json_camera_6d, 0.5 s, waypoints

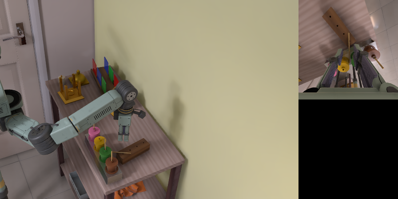R -112 153 1557, -10 76 64, 1 65 -76, 28. Base. Camera 1288, 8 -76 -64
{"arm": {"position": [-0.112, 0.153, 1.557], "rotation": [0.995, 0.065, 0.072, 0.013, 0.648, -0.761], "gripper": 0.028}, "base": [0.000, 0.000, 0.000]}

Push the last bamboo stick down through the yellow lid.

{"arm": {"position": [-0.107, 0.215, 1.605], "rotation": [0.995, 0.038, 0.093, 0.046, 0.649, -0.760], "gripper": 0.028}, "base": [0.000, 0.000, 0.000]}
